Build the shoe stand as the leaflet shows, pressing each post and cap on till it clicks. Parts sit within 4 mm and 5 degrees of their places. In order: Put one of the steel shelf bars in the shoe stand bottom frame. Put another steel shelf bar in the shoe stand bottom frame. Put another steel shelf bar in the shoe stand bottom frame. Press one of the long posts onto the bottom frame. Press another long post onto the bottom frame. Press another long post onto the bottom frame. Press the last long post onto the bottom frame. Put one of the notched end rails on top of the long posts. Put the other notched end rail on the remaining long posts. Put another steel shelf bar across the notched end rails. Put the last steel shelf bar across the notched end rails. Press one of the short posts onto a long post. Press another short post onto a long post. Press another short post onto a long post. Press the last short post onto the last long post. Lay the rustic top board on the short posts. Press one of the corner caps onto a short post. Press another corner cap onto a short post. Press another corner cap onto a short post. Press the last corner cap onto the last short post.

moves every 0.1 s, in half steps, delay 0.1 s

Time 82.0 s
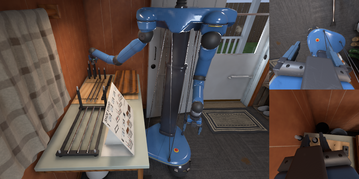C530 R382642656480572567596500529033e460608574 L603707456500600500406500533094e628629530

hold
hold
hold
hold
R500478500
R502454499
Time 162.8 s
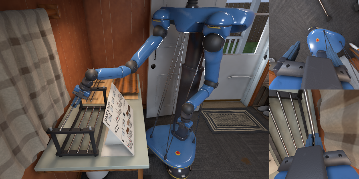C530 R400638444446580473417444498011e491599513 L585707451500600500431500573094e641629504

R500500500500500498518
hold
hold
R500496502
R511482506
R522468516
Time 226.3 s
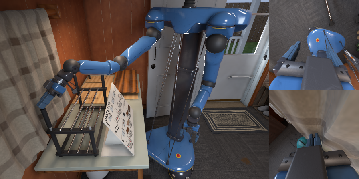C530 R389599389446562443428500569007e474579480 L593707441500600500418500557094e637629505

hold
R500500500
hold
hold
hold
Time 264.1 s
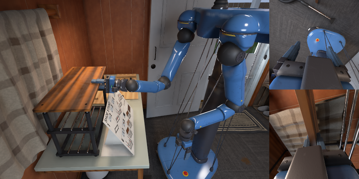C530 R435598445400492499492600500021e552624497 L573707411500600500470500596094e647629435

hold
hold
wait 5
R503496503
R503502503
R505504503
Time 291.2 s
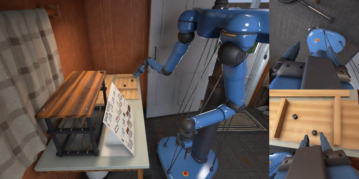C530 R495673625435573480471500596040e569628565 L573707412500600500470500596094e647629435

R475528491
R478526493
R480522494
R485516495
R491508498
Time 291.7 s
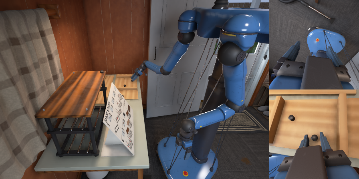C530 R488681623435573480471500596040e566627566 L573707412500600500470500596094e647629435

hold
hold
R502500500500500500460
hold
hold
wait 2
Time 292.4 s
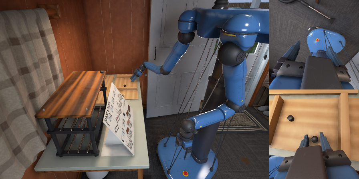C530 R487682622435573480471500596040e566627566 L573707412500600500470500596094e647629435

hold
hold
hold
hold
hold
R500482500
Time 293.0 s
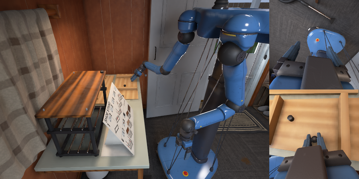C530 R487682622435573480471500596023e566627566 L573707412500600500470500596094e647629435

R498462499
R494454491
R485452481
R470454462
R456458447
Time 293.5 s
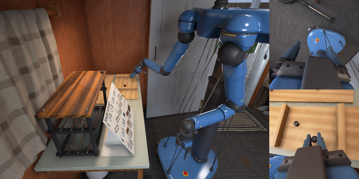C530 R485671620435573481472500596023e566628564 L573707412500600500470500596094e647629435

R451460440
R453460439
R456460443
R456460445
R456464447
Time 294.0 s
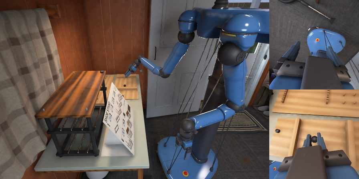C530 R472660603435573481472500596023e563630557 L573707411500600500470500596094e647629435

R456464447
R456462447
R456460445
R454460445
R452458446
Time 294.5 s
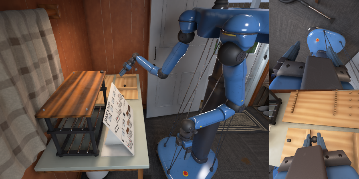C530 R460650588435573481472500596023e559630552 L573707412500600500470500596094e647629435

R452456444
R451454440
R449454440
R446454439
R446452437
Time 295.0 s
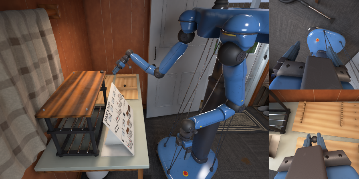C530 R446637571435573481472500596023e550627549 L573707412500600500470500596094e647629435

R446452439
R446450439
R446452437
R448454438
R449454440
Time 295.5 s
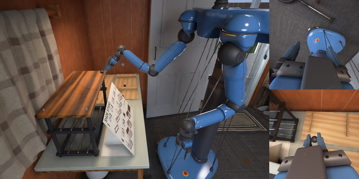C530 R431624554435573480471500596023e537621545 L573707412500600500470500596094e647629435

R451456442
R451456442
R451458442
R454460443
R454462443
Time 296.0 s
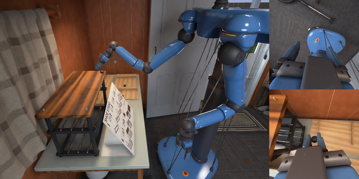C530 R417612537435573480471500596023e524611539 L573707412500600500470500596094e647629435

R454462445
R456464447
R458464446
R458466444
R455466443
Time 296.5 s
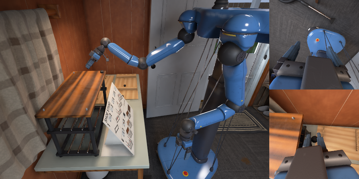C530 R404602521435573481471500596023e513599532 L573707412500600500470500596094e647629435

R455466443
R453464441
R453464439
R455466443
R464482453
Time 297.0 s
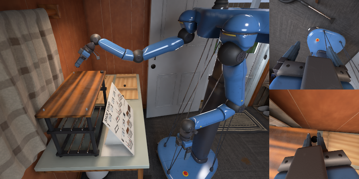C530 R391593505435573481471500596023e504582523 L573707411500600500470500596094e647629435

R475500465
R486510483500500500500
R495510495
R500508500
R502506501
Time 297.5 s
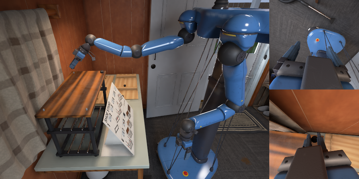C530 R386593498435574481471500596023e501572518 L573707411500600500470500596094e647629435

hold
R500500500
hold
hold
hold
R502510500
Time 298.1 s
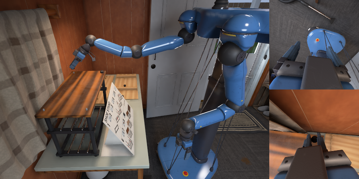C530 R386594498435573481471500596023e501572518 L573707411500600500470500596094e647629435

R501518498
R501518496
R501514498
R502512500
R500508500
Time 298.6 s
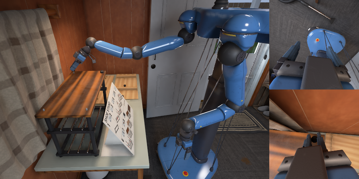C530 R387598497435573481471500596023e502574518 L573707411500600500470500596094e647629435

R500506500
R500504500
R500506500
R500508500
R502508500
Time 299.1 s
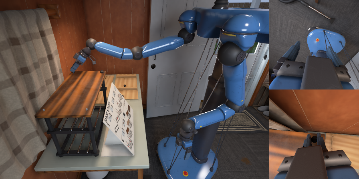C530 R386600497435573481471500596023e502575518 L573707411500600500470500596094e647629435

R502508500
hold
R500502500
hold
hold
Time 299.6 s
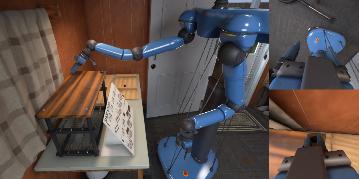C530 R387602497435573481471500596023e502576518 L573707411500600500470500596094e647629435

R500506502
R500514502500500498500
R502522501501500494500
R502530501
R500538502502500491500
R502544501502500489500
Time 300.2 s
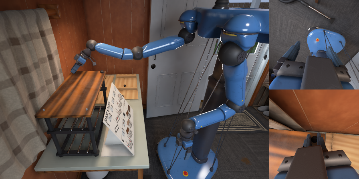C530 R387602497435573480471500596023e502576518 L574707411500600500470500596094e647629435

R503550503501500487500
R503556503
hold
hold
R502544501
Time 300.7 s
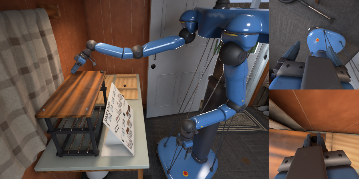C530 R387602497436574481472500596023e501574518 L574707411500600500470500596094e647629435

R502534501501500494500
R500522502501500496500
R500510500500500498500
R500500500500500500500
R500492500500500502500
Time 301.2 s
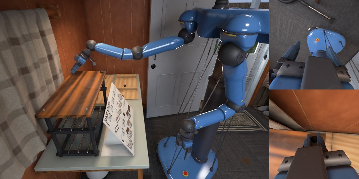C530 R387602497435574481472500596023e502576518 L573707411500600500470500596094e647629435

hold
hold
hold
R500494500499500502517
R500498500
hold
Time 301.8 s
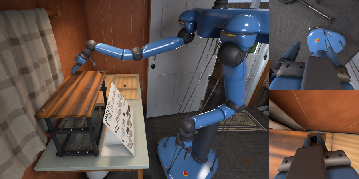C530 R387602497435574480472501596023e502576518 L573707412500600500470500596094e647629435

R502496501500500502500
R513484503
R529478510
R539476528
R546480545
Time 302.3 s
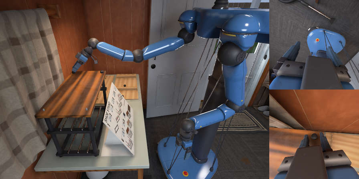C530 R391598499434573481472500596040e504580519 L573707411500600500470500596094e647629435

R545492551
R539502552
R531508544
R525512537
R527516537
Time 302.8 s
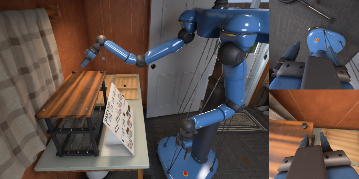C530 R401597512434573480472500596040e509592525 L573707412500600500470500596094e647629435

R534522541
R540528546
R546534553
R550540556
R553546559
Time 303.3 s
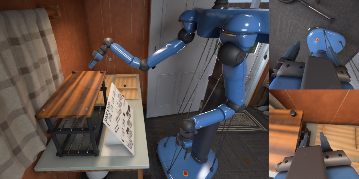C530 R412604525434573481472500596040e516603532 L573707411500600500470500596094e647629435

R556552563
R560558564
R562560563
R562562563
R562562561
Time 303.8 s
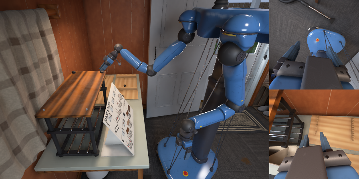C530 R428620543435573480472500596040e532618540 L573707412500600500470500596094e647629435

R560560562
R560560560
R557560558
R557558556
R555554557
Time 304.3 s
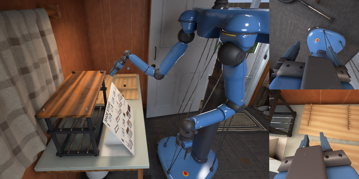C530 R445637560435573480472500596040e549628544 L573707412500600500470500596094e647629435

R553552557
R552552553
R552552553
R550550554
R547546550
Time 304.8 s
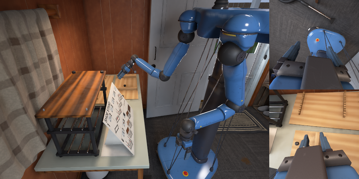C530 R459652576434573480472500596040e561632545 L573707412500600500470500596094e647629435

R547546549
R545544549
R544542547
R542540546
R537536543
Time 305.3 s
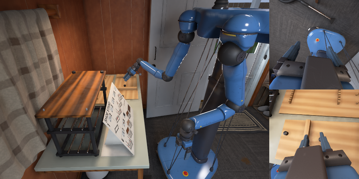C530 R472664590435573480472500596040e568634547 L573707412500600500470500596094e647629435

R529528534
R520518524
R511510514
R506506507
hold
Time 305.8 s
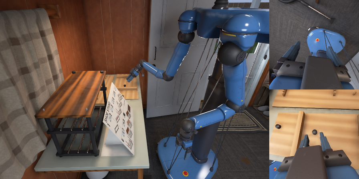C530 R478670597435573480472500596040e570634549 L573707412500600500470500596094e647629435

hold
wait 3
R491510496
R480522494
R476526493
R476528493
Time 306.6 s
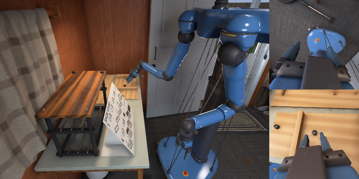C530 R476673596435573480472500596040e569634549 L573707411500600500470500596094e647629435

R475528491
R476526493
R480522494
R485518495
R491510496
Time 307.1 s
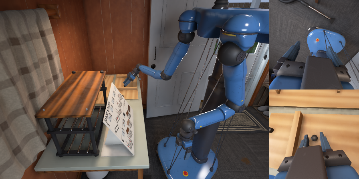C530 R469680594435573480472500596040e565632550 L573707412500600500470500596094e647629435

hold
hold
R502498500500498500460
hold
R500500502
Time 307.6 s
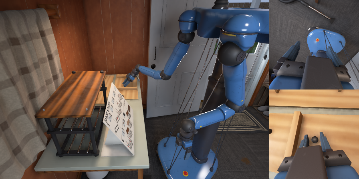C530 R468682594435573480471500596040e564632551 L573707411500600500470500596094e647629435

hold
hold
hold
hold
hold
R500480500
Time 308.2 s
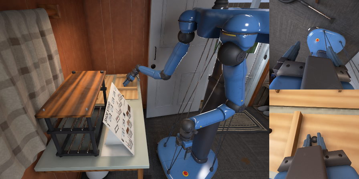C530 R468682594435573480471500596023e564632551 L573707412500600500470500596094e647629435

R500462498
R501454487
R499454471
R500456447500498500500
R499460428
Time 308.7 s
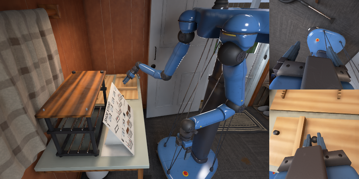C530 R468672591435573480471500596023e566633549 L573707412500600500470500596094e647629435

R499462420500496500500
R499464420
R500464422500496500500
R500464422
R498464422498496500500
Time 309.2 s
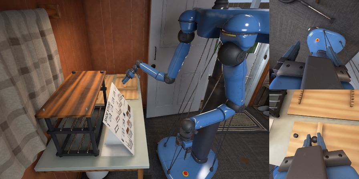C530 R468662570436574479468499595023e571636539 L573707411500600500470500596094e647629435

R499466426
R501466426498496500500
R501464426
R500462424500496500500
R498462424
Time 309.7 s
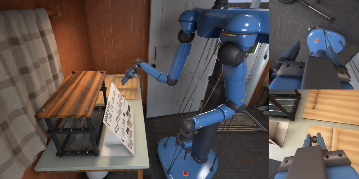C530 R469652548436573477466500594023e575637534 L573707411500600500470500596094e647629435

R498460422500496500500
R500460422
R502458421498496500500
R501458419
R499458420500496500500
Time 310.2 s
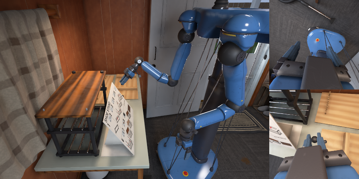C530 R469641527437573475463500593023e575637531 L573707411500600500470500596094e647629435

R499456420500496500500
R500458422
R501460426500496500500
R499460428
R498462431498498500500
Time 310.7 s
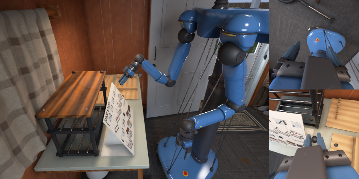C530 R469629505438574474461500592023e568636526 L573707411500600500470500596094e647629435

R495466429498496500500
R493466428
R491466426500496500500
R488466425
R486466425500498500500
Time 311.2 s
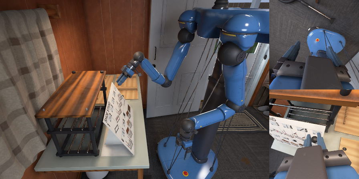C530 R468619484438573471458500591023e558632519 L573707412500600500470500596094e647629435

R484466424500496500500
R483468422
R481470420500496500500
R479470419
R479470419498498500500
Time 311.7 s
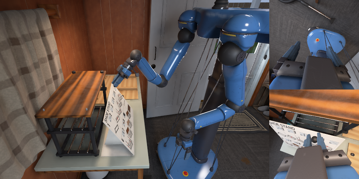C530 R463610462439574470455500590023e547625506 L573707411500600500470500596094e647629435

R476470417498496500500
R474470416
R471472414500496500500
R469474415
R470474417498496500500
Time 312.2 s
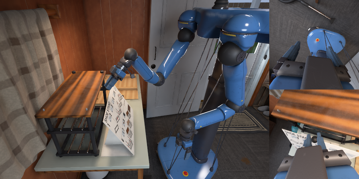C530 R456602439440574468453500588023e538614492 L573707411500600500470500596094e647629435

R470474419
R471474421500496502500
R469476421500496502500
R471476421
R469474421498498500500
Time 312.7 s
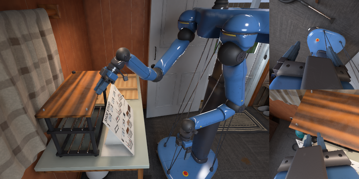C530 R448596415441573466450500587023e532598479 L573707411500600500470500596094e647629435

R469476421498496500500
R471478423500496500500
R476490436
R481504453498498500500
R488514476
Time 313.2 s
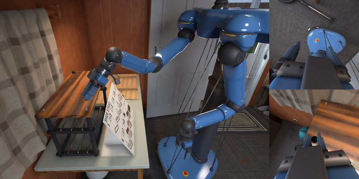C530 R440590394442574465448500586023e527576467 L573707411500600500470500596094e647629435

R497514495
R500510500
R500506500
hold
hold
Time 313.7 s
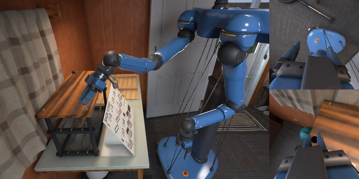C530 R439593391442573464448501585023e527573466 L573707412500600500470500596094e647629435

hold
hold
hold
R500506502
R500514500502500501500
R502518500
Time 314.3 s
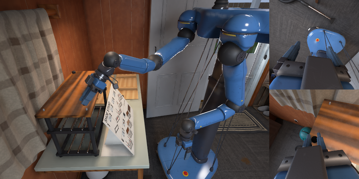C530 R439594391442573464448500585023e527574467 L573707411500600500470500596094e647629435

R502518500
R502514500
R500510500
R500506500
R500504500
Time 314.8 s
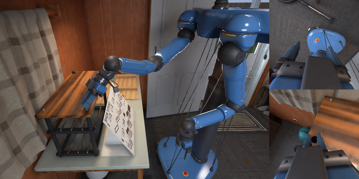C530 R439598391442573465448499585023e527576467 L573707411500600500470500596094e647629435

R502504500
R502506500
R500506500
R500506500
R500508502
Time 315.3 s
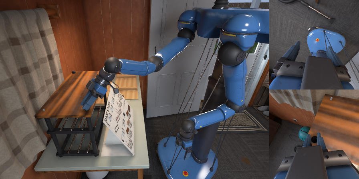C530 R439600391442573465448499585023e528576467 L573707411500600500470500596094e647629435

R500510502
hold
hold
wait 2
R500510500501500498500
R500520502503500497500
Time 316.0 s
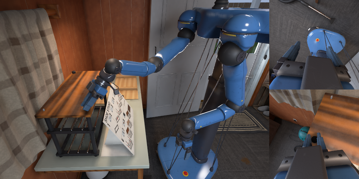C530 R439601391442573465448500585023e528577467 L573707411500600500470500596094e647629435

R501530504505500495500
R501540504506500492500
R501548504508500490500
R501554506508500490500
hold
